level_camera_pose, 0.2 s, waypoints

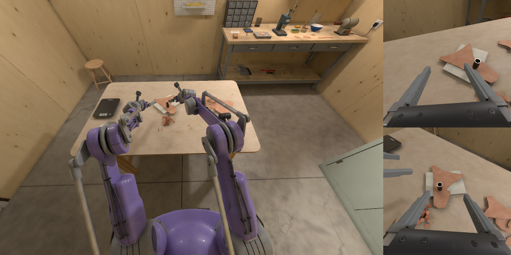R -121 644 726, -43 65 62, 82 0 57, 80. L -324 676 735, 14 52 85, 99 0 -16, 80. Camera 813, 0 81 59, 100 0 0
R470661431457565562582500557080 L419669434514552585599500484080

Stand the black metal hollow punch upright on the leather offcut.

done
